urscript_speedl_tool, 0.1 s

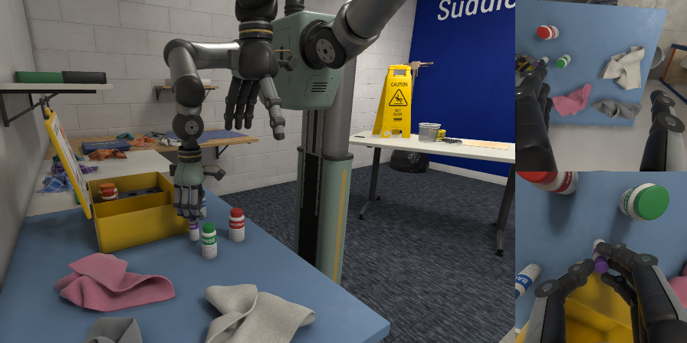R -171 325 720, 0 100 0, -24 0 -97, 14, tips 0 -17 145, 23 3 145, 0 15 148, -23 5 146. L -3 70 554, 1 100 0, 51 -1 -86, 126, tips 0 76 145, 23 -74 147, 0 -74 147, -23 -74 147. Base. Camera 412, 0 28 96, 100 -1 0

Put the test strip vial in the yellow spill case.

speedl(in_tool([-0.002, 0.004, -0.118, 0.00, 0.00, 0.00]), a=5) # right
rq_move(254) # right
set_thumb([0.000, 0.000, 0.000]) # right
set_index([0.000, 0.000, 0.000]) # right
set_middle([0.000, 0.000, 0.000]) # right
set_ring([0.000, 0.000, 0.000]) # right
speedl(in_tool([0.000, 0.000, 0.000, 0.00, 0.00, 0.00]), a=5) # left
rq_move(0) # left
set_thumb([0.000, 0.000, 0.000]) # left
set_index([0.000, 0.000, 0.000]) # left
set_middle([0.000, 0.000, 0.000]) # left
set_ring([0.000, 0.000, 0.000]) # left
set_base([0.000, 0.000, 0.00])
